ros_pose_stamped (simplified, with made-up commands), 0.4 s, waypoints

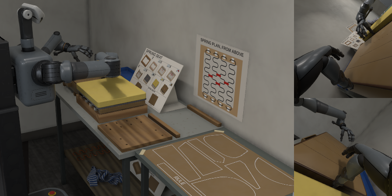R 558 220 107, 5 35 -94, 15 92 35, 90, tips 17 -7 124, 28 100 125, 6 100 125, -13 40 66. L 593 511 124, 50 -42 -76, -39 67 -63, 90, tips 17 6 123, 28 -100 125, 6 -100 125, -17 -100 121. Base. Camera -582 -1996 960, 52 77 -38, 83 -56 1
right_pose: {position: {x: 0.5583, y: 0.2196, z: 0.1071}, orientation: {x: 0.081, y: 0.981, z: 0.178, w: 0.012}}
right_gripper: {position: 0.0899}
right_thumb: {thumb_x: 0.0166, thumb_y: -0.0067, thumb_z: 0.1237}
right_index: {index_x: 0.0284, index_y: 0.0997, index_z: 0.1248}
right_middle: {middle_x: 0.0056, middle_y: 0.0998, middle_z: 0.1245}
right_ring: {ring_x: -0.0131, ring_y: 0.0402, ring_z: 0.0664}
left_pose: {position: {x: 0.5932, y: 0.5115, z: 0.1238}, orientation: {x: -0.281, y: 0.895, z: -0.292, w: 0.188}}
left_gripper: {position: 0.0896}
left_thumb: {thumb_x: 0.0172, thumb_y: 0.0062, thumb_z: 0.1232}
left_index: {index_x: 0.0284, index_y: -0.0995, index_z: 0.1247}
left_middle: {middle_x: 0.0056, middle_y: -0.1002, middle_z: 0.1245}
left_ring: {ring_x: -0.0174, ring_y: -0.1001, ring_z: 0.1210}
base: {forward: 0.0000, left: 0.0000, turn_left: 0.000}

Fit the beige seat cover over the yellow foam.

right_pose: {position: {x: 0.5594, y: 0.2196, z: 0.0871}, orientation: {x: 0.081, y: 0.981, z: 0.178, w: 0.012}}
right_thumb: {thumb_x: 0.0164, thumb_y: -0.0059, thumb_z: 0.1242}
right_index: {index_x: 0.0280, index_y: 0.0997, index_z: 0.1248}
right_middle: {middle_x: 0.0056, middle_y: 0.0999, middle_z: 0.1245}
right_ring: {ring_x: -0.0133, ring_y: 0.0402, ring_z: 0.0665}
left_pose: {position: {x: 0.5921, y: 0.5113, z: 0.1023}, orientation: {x: -0.282, y: 0.895, z: -0.292, w: 0.186}}
left_gripper: {position: 0.0893}
left_thumb: {thumb_x: 0.0179, thumb_y: 0.0054, thumb_z: 0.1239}
left_index: {index_x: 0.0288, index_y: -0.0997, index_z: 0.1252}
left_middle: {middle_x: 0.0056, middle_y: -0.1005, middle_z: 0.1245}
left_ring: {ring_x: -0.0177, ring_y: -0.0999, ring_z: 0.1211}
